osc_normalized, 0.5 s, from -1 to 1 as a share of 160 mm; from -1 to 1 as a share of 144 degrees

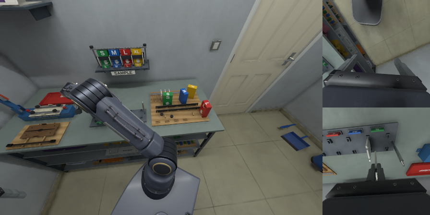R 651 -318 177, 22 -34 -91, 84 54 0, 5. L 410 176 302, 0 0 -100, 0 100 0, 110. Base. Head -63 49. Camera 8 -69 737, 29 -59 -75, -89 -45 0

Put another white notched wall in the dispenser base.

[0.220, 0.273, -0.347, -0.005, -0.002, -0.002, 1.00, 0.001, 0.002, -0.001, 0.000, 0.000, 0.000, -1.00, 0.000, 0.000, 0.000, 0.000, 0.000]
